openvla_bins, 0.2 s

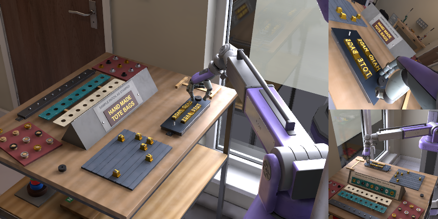R 144 -51 1851, 0 83 55, -99 -8 12, 33, tips 15 23 122, 24 72 123, 6 72 123, -9 32 77, -18 33 69. Base. Camera 1021, 1 -83 -55

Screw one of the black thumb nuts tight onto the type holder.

128 128 128 129 60 83 82 128 130 129 128 127 128 128 125 128 128 128 128 129 128 129 128 128 128
